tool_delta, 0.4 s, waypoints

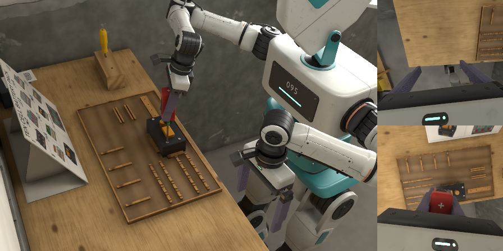R -30 954 1114, -24 97 -4, -15 0 99, 42. L 209 892 703, 0 100 0, -50 0 86, 128. Base. Camera 1154, 3 67 74, 100 -5 0

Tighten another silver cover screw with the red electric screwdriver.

R497500510501499500490 L501500500500500500500 B500500500
